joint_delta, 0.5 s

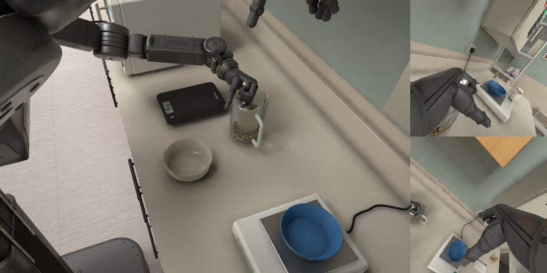R joints 152 39 -127 94 -71 69 -135, 533 -200 535, 0 0 -100, 100 0 0, 81, tips 13 -10 103, 18 89 104, 3 90 105, -11 90 102, -24 88 86. L joints 51 19 -49 55 122 -57 -9, 592 -3 191, -44 -84 -32, -88 48 -4, 24, tips 3 3 104, 17 -34 54, 4 -31 54, -7 -30 52, -17 -36 86. Torso joints 898. Camera 287 -555 737, 23 64 -73, 94 -34 -1

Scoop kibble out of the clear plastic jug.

R501500500500500500500500 L484537471604425576489502t500500500i500498498m499498495r500495500l500502499
